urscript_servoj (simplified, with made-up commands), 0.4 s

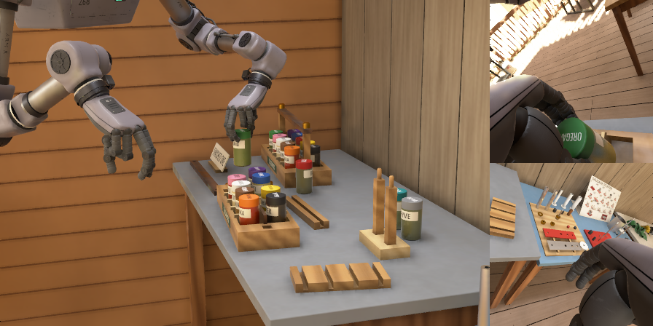R joints -12 12 135 8 -85 9, 385 -300 269, 0 0 -100, 100 0 0, 63, tips 14 8 124, 24 85 125, 5 85 126, -11 40 66, -27 38 59. L joints -25 54 127 83 -79 -77, 250 315 204, 1 0 -100, 21 98 0, 40, tips 15 -17 124, 23 -73 125, 5 -72 125, -12 -43 56, -28 -40 50. Torso joints 654. Base. Camera 1232 -1272 588, -51 83 -24, 86 52 -3
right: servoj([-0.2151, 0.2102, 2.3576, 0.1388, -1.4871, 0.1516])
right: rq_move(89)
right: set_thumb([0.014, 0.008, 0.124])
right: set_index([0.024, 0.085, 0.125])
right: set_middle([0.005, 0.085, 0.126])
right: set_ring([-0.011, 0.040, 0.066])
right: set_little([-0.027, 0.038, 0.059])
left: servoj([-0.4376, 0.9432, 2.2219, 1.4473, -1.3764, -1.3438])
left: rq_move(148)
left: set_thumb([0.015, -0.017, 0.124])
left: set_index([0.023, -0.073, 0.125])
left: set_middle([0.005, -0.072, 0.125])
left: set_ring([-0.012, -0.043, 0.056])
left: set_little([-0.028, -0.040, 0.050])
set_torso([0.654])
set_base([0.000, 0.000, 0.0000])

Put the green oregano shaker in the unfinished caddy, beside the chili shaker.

right: servoj([-0.2155, 0.2118, 2.3577, 0.1401, -1.4861, 0.1529])
right: rq_move(87)
right: set_thumb([0.015, 0.008, 0.124])
right: set_ring([-0.012, 0.040, 0.066])
left: servoj([-0.4274, 0.8425, 2.2671, 1.3839, -1.5348, -1.4115])
left: rq_move(187)
left: set_thumb([0.017, -0.041, 0.119])
left: set_index([0.022, -0.060, 0.122])
left: set_middle([0.005, -0.059, 0.121])
left: set_little([-0.027, -0.040, 0.051])
set_base([0.000, 0.000, 0.0001])
